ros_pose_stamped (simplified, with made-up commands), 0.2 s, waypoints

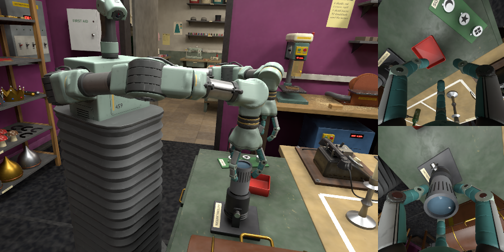R 598 -18 185, 0 0 -100, 80 -61 0, 58, tips 0 -37 147, 33 18 147, -32 19 147. L 571 270 206, 0 0 -100, -23 97 0, 56, tips 0 36 147, 31 -18 147, -31 -18 147. Base. Camera 792 -657 566, -49 80 -35, 85 53 4
right_pose: {position: {x: 0.5978, y: -0.0176, z: 0.1854}, orientation: {x: 0.896, y: 0.444, z: 0.000, w: 0.001}}
right_gripper: {position: 0.0584}
right_thumb: {thumb_x: 0.0000, thumb_y: -0.0365, thumb_z: 0.1468}
right_index: {index_x: 0.0332, index_y: 0.0182, index_z: 0.1469}
right_middle: {middle_x: -0.0322, middle_y: 0.0187, middle_z: 0.1467}
left_pose: {position: {x: 0.5715, y: 0.2703, z: 0.2065}, orientation: {x: 0.117, y: -0.993, z: 0.001, w: 0.001}}
left_gripper: {position: 0.0558}
left_thumb: {thumb_x: 0.0000, thumb_y: 0.0360, thumb_z: 0.1468}
left_index: {index_x: 0.0310, index_y: -0.0180, index_z: 0.1469}
left_middle: {middle_x: -0.0311, middle_y: -0.0179, middle_z: 0.1469}
base: {forward: 0.0000, left: 0.0000, turn_left: 0.000}

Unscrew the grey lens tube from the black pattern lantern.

right_pose: {position: {x: 0.5972, y: -0.0174, z: 0.1843}, orientation: {x: 0.982, y: 0.191, z: 0.000, w: 0.001}}
right_gripper: {position: 0.0659}
right_thumb: {thumb_x: 0.0000, thumb_y: -0.0416, thumb_z: 0.1468}
right_index: {index_x: 0.0353, index_y: 0.0198, index_z: 0.1470}
right_middle: {middle_x: -0.0354, middle_y: 0.0207, middle_z: 0.1467}
left_pose: {position: {x: 0.5715, y: 0.2702, z: 0.2066}, orientation: {x: 0.117, y: -0.993, z: 0.001, w: 0.001}}
left_gripper: {position: 0.0557}
left_thumb: {thumb_x: 0.0000, thumb_y: 0.0357, thumb_z: 0.1470}
left_index: {index_x: 0.0311, index_y: -0.0182, index_z: 0.1470}
left_middle: {middle_x: -0.0311, middle_y: -0.0182, middle_z: 0.1470}
base: {forward: 0.0009, left: -0.0004, turn_left: -0.001}
